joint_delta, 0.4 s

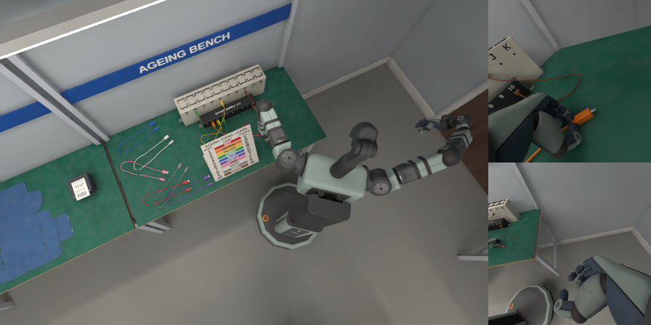R joints 140 49 -14 63 -35 -80 7, 446 -432 1146, -53 60 -60, 82 18 -54, 10, tips 14 23 91, 14 55 91, 6 37 62, -8 34 56. L joints 93 34 0 111 -28 50 -24, 400 287 798, 9 -24 -97, -93 -37 1, 0, tips 14 -31 90, 16 -44 91, 6 -37 53, -8 -35 47. Torso joints 827. Base. Camera -374 343 2523, 30 5 -95, 23 -97 2

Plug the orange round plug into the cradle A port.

R501500499501500500500499t500499500i500500500m500500500r500500500 L657535472607615507577500t502491495i502509494m500500500r500499500
